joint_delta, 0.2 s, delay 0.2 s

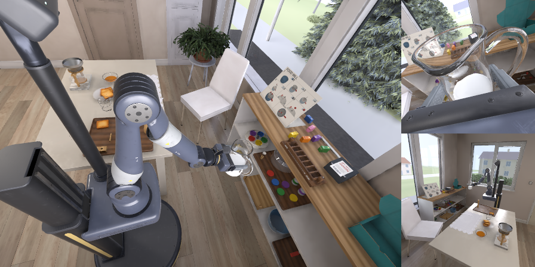R joints 0 20 125 1 -35 0, 536 1 307, 94 0 -34, 0 -100 0, 90. Torso joints 518. Base. Camera 173 -347 942, 28 61 -74, 95 -29 11

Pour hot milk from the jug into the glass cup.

R500498501500500499482 B371519526
